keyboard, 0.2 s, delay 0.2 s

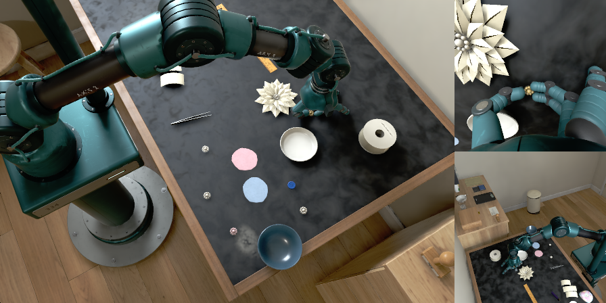R 246 960 523, 3 100 1, 94 -3 33, 10, tips 0 -18 128, 35 96 134, 12 8 130, -12 11 131, -35 96 134. Camera 962, 0 92 38, 100 0 0

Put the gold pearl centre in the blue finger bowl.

> r4 x10
